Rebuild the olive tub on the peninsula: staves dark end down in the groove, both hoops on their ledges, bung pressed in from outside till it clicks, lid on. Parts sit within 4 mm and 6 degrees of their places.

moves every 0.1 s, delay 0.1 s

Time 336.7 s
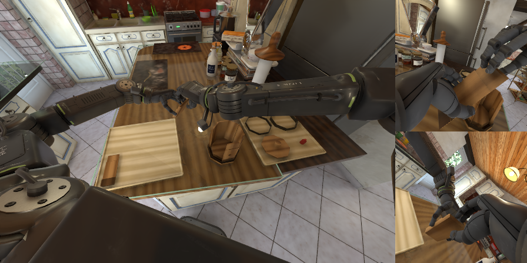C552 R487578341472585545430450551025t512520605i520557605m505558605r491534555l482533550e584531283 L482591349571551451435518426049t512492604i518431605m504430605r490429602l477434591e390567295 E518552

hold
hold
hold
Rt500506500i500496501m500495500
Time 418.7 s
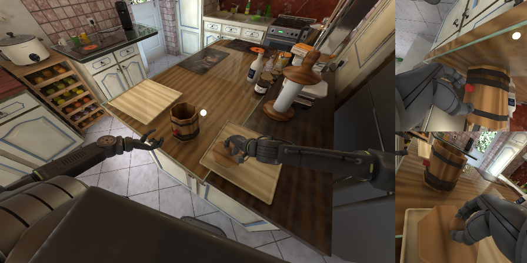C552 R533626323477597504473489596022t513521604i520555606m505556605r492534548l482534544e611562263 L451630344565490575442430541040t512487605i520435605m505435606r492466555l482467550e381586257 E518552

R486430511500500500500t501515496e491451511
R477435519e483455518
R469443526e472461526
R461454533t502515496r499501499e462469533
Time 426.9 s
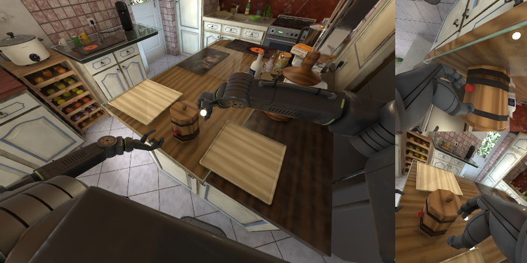C552 R504591342478597502471491595046t513510604i520569605m506568605r491534555l482533550e589549284 L451630344565490575442430541040t512487605i520435605m505435606r492466555l482467550e382586257 E518552

hold
hold
hold
hold
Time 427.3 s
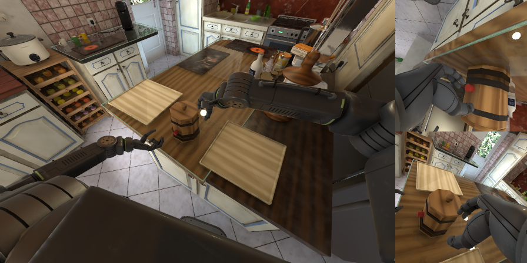C552 R504591342478597502471491595046t513510604i520569605m506568605r491534555l482533550e589549284 L451630344565490575442430541040t512487605i520435605m505435606r492466555l482467550e382586257 E518552

done
